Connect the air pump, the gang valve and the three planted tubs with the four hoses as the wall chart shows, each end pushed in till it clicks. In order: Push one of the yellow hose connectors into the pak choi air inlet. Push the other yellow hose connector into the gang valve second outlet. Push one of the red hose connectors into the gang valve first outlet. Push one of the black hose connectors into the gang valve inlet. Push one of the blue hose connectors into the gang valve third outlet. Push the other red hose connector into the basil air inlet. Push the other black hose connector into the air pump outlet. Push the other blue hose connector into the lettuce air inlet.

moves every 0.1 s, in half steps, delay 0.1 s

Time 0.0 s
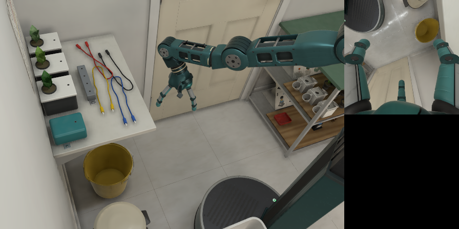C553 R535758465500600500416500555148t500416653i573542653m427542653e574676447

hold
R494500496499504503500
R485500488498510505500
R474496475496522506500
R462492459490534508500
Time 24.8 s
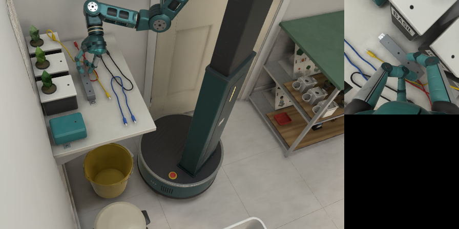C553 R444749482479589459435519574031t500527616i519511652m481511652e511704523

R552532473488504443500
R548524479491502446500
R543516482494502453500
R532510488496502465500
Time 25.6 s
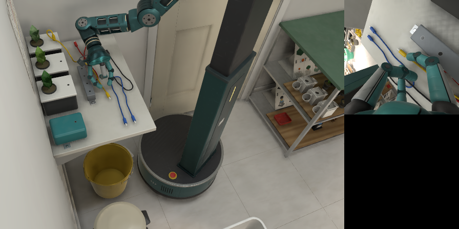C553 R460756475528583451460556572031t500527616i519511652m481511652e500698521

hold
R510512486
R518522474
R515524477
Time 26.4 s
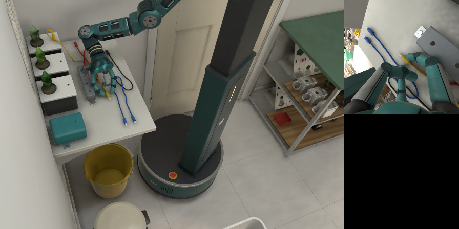C553 R464763471528583451460556572030t500527616i518510652m481511652e500698519

R497510499i502501502
R499508498i505503502
R499508498i506504502
Ri507504501m501500500
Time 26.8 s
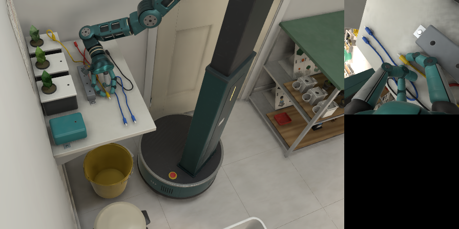C553 R464764471526583451459555572029t500527616i518510653m481511652e500698519

Ri508504501m501500501
Ri496498501m509495501
Ri484491493m519489489
Rm516490489
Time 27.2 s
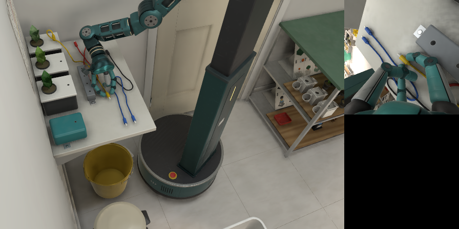C553 R464764471526583451459555572025t500527616i516509653m486508653e501698519

Ri489494494
Ri489494495m509495494
Ri489494495
Ri489494495
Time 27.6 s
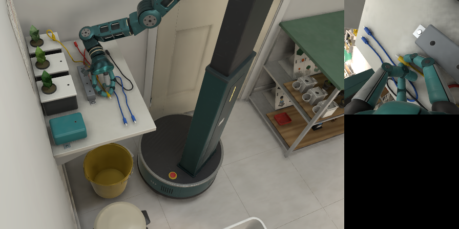C553 R464764471527583451459556572019t500527616i512507652m490506649e500698519

Rt500500499i489495495m509495495
Ri490495495
Ri490495495m508495495
hold
hold
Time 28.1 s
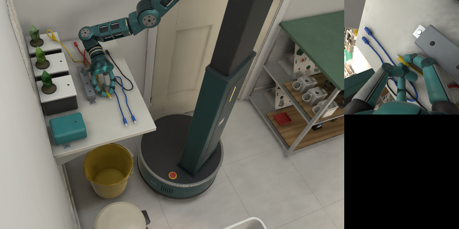C553 R464764471527583451459556572019t500527615i512507652m489506649e499697519

R500502500500500500500t500500501i490494496m512493496
Ri482490488m518490487
hold
hold
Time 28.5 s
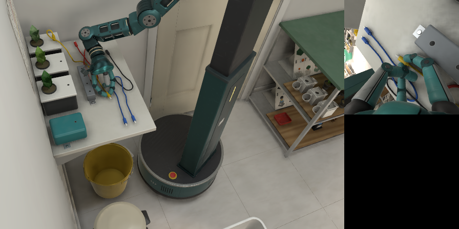C553 R464764471527583451459556572018t500527615i512507652m490506650e500697519

Rt500500499
Ri483490489
hold
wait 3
R500494500
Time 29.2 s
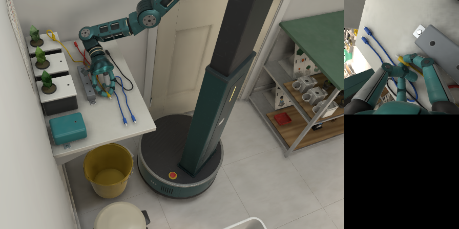C553 R464765471527583451459556572018t500527615i511507652m490506649e500697519

R498488501
R497482499500498506500
R498476501501498515500
R503474501503498525500
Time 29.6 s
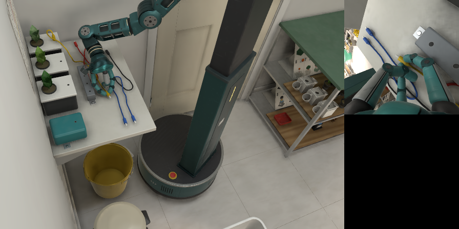C553 R463762470525584451458555572018t500526615i512507652m490506649e502699519

R503476501502496535500
R503476503504494545500
R499472504508494552500
R494470506512494555500
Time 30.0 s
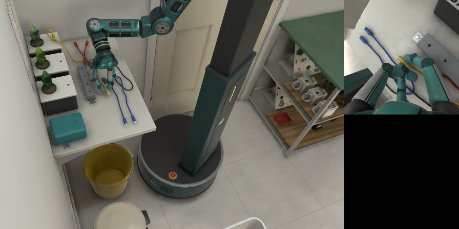C553 R463757471504589454443540572018t500527615i512507652m490506649e515706520

R489468510514494557500
R484470514518494555500
R477472519523492553500
R472476523527492552500
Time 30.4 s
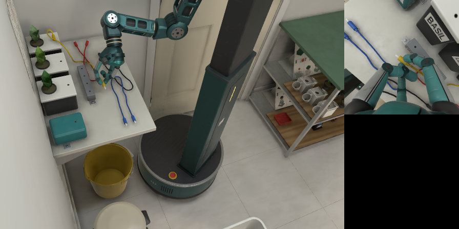C553 R460750474468587463430505571018t500526615i512507652m490506649e529711521

R468480524530492549500
R465486526534488547500
R462490529537486544500
R463498528541486538500
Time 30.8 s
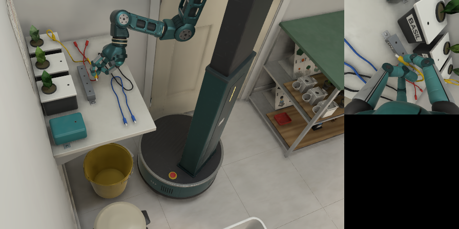C553 R452745479439576478431463562018t500527615i512507652m490506649e536712521

R465504527545484535500
R466510525547482530500
R471516521547480525500
R480520516541480519500
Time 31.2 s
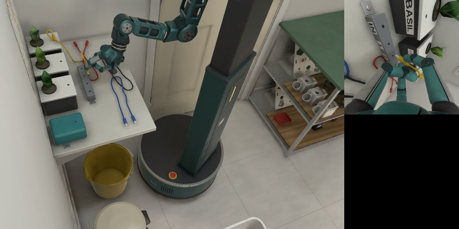C553 R443746486422562491440429535018t500527615i512507652m490506649e537712521

R489522510534484513500
R494518506522490507500
R498512501511494502500
R500506500
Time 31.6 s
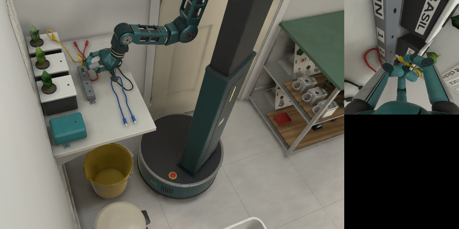C553 R440750488416554496445417508018t500526615i512507652m490506649e538712520

R500502500
hold
hold
hold
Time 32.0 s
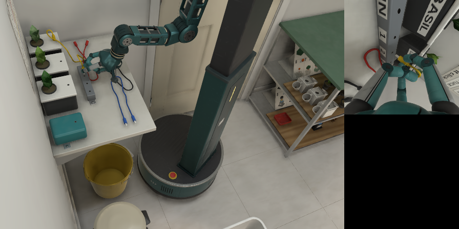C553 R440751488416554496446416506018t500527615i512507652m490506649e538712520

R501508502499500504500
R499516503500500506500
R501514502499500504500
R500510500
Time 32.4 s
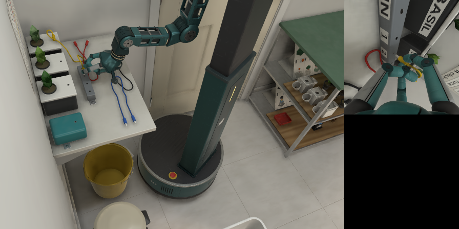C553 R439752488415552496448415506018t500526615i512507652m490506649e539713520

R500510500
R500510500
R500508500
R500508500
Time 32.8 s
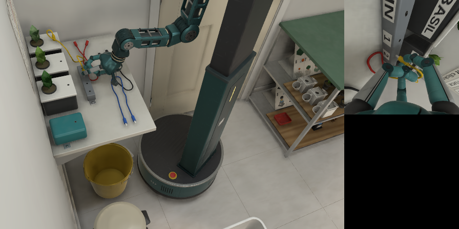C553 R439754488414552496448415506018t500527615i512507652m490506649e539713520

R500508500
hold
hold
hold
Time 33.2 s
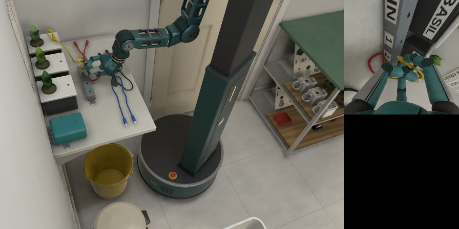C553 R439755488414551496449414506018t500527615i512507652m490506649e539713520

R499506503
R498512501
R500514500
R501514502
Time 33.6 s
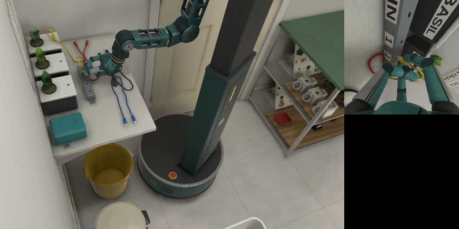C553 R439756488414551496449414506018t500526615i512507652m490506649e539713520

R499518503
R498520501
R501520502
R500516500
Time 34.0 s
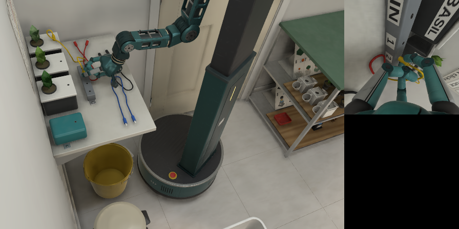C553 R439757488414551496449414506018t500527615i512507651m490506648e539713520

hold
R499516503
hold
hold
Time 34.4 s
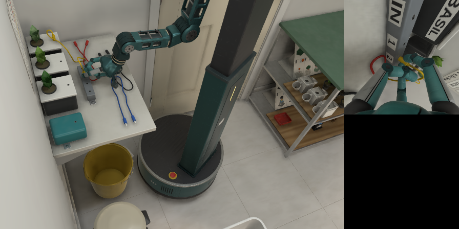C553 R439757488414550496450414507018t500526615i512507651m490506648e539713520

R498504501
R499496503
R498494501
hold
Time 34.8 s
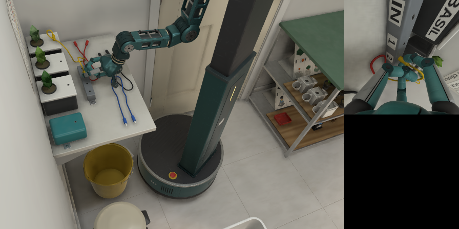C553 R439757488414551496448415506018t500527615i512507651m490506648e539713521

hold
Rt500500501i510506500m491505499
Ri509505499
Ri509505498m491505498
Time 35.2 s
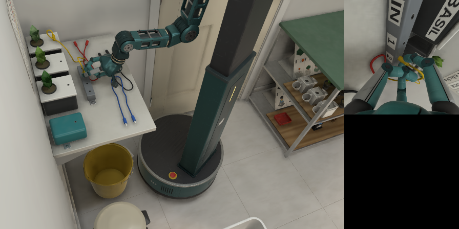C553 R440757488415552496448415506019t500527615i513507651m489506648e539713520

Ri507504500m489506499
Rt500500498i501501502m495503503
Ri498499502m501500504
Rt500500498i497498502m505497503
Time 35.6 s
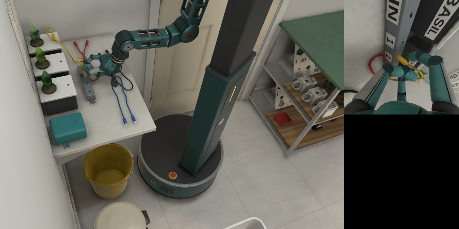C553 R439756488414552496448415506035t500527615i522513651m478513647e539713520

Rm503498503
hold
Rt500500501m500500502
Rt500500502
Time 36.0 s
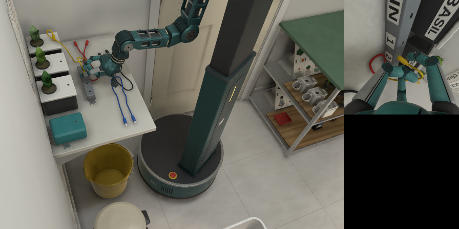C553 R439756488414552496448415506031t500527614i519511653m481511652e539713520

Rt500500502
hold
R508498499
R517494500
R532486501
R543478501
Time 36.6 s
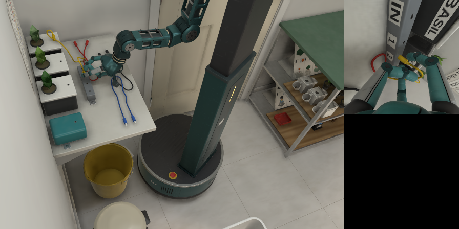C553 R441756488414552496448415506031t500527615i519511653m481511652e541713521

R549466501501498502500
R546456505502496506500
R533440509509490514500
R517426513516482522500
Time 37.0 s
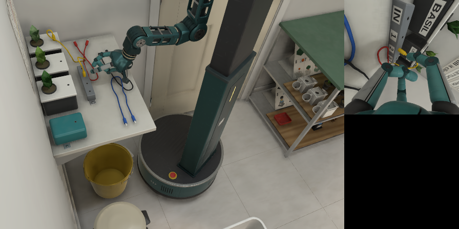C553 R451749489414550495450414505031t500527615i519511653m481511652e549713525

R499414522525476527500
R484410531533476533500
R474418539541478532500
R466430546549480529500
